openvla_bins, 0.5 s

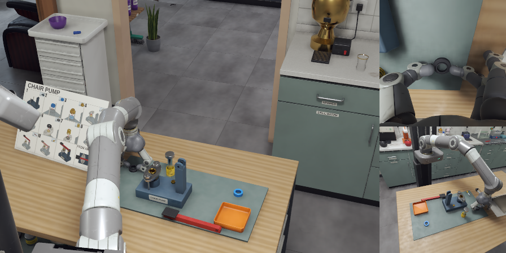R -231 167 2040, 0 83 56, -93 -20 31, 31, tips 0 -30 158, 30 95 176, 0 24 160, -30 95 176. Camera 1285, -1 -83 -55

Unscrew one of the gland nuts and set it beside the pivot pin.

142 114 141 128 128 128 71 128 123 128 128 141 121 128 134 128 128 144 119
